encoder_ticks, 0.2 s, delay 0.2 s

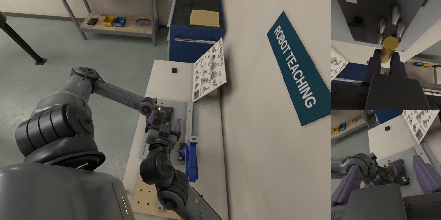R joints 47 2 -90 122 11 -73 59, 298 252 1124, 53 73 -42, 73 -65 -20, 94. L joints 4 66 -45 118 -40 -78 -29, 353 431 844, 38 52 -77, -81 59 0, 19. Torso joints 488. Base. Head 61 61. Camera 192 58 1603, 23 42 -88, 88 -48 0
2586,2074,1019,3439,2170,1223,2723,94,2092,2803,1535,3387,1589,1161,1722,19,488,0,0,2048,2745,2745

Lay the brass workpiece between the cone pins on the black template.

2586,2075,1020,3439,2170,1223,2723,94,2119,2808,1490,3380,1623,1166,1711,0,488,0,0,2048,2744,2745
